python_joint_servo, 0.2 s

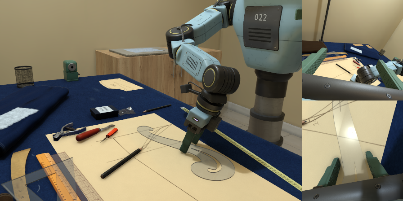R joints 71 -11 -96 65 -118 96 144, 426 69 16, 14 -31 -94, -90 -43 0, 57. L joints -1 36 43 138 -85 67 -9, 365 316 360, 77 -63 -7, -62 -77 14, 110. Torso joints 297. Camera 879 607 364, -49 -82 -31, -86 51 2
right.servo_j([1.239, -0.195, -1.683, 1.141, -2.055, 1.679, 2.517])
right.gripper.move(0.057)
left.servo_j([-0.023, 0.636, 0.742, 2.406, -1.490, 1.175, -0.151])
left.gripper.move(0.110)
torso.move(0.297)

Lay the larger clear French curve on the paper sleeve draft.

right.servo_j([1.242, -0.194, -1.681, 1.146, -2.053, 1.683, 2.518])
